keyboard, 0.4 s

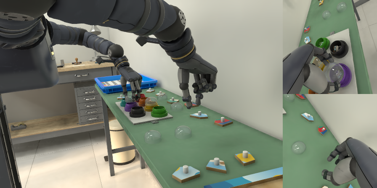R 124 164 582, 0 100 0, 74 0 67, 12, tips 15 28 124, 15 66 125, 7 44 74, -10 41 66, -21 39 60. L -64 235 985, 0 100 0, -64 0 77, 46, tips 16 -14 124, 24 -74 125, 6 -76 125, -10 -42 56, -22 -42 51. Base. Camera 301, -2 22 97, 100 8 0

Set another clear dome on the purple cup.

L> a1 f8 x15
